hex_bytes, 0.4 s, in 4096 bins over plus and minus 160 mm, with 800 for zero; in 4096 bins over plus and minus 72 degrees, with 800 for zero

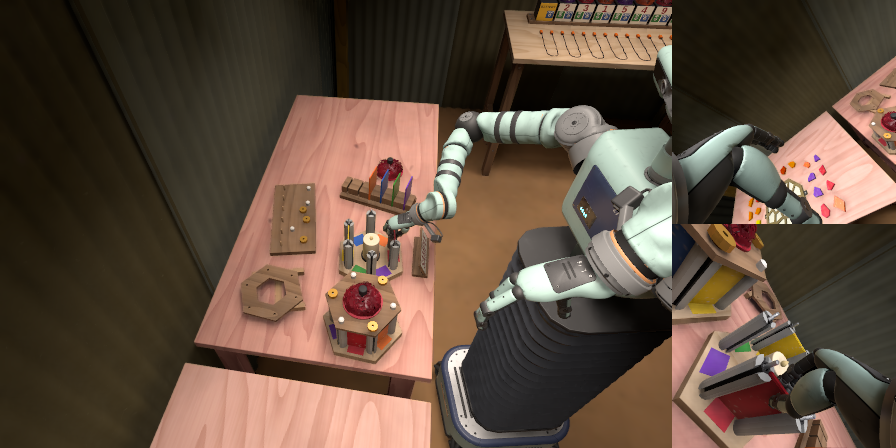R 144 998 815, -7 97 23, -99 -9 7, 0, tips 12 32 105, 20 45 106, 5 46 105. L 208 458 248, 0 100 0, 100 0 4, 81, tips 13 10 103, 18 -89 104, 3 -90 105. Base. Camera 1987, -3 76 66, 100 3 0

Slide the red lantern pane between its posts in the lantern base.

8167F8849800800800FFF8008008008008008008008008007FB803800800800800000800800800800800800800800800800800800
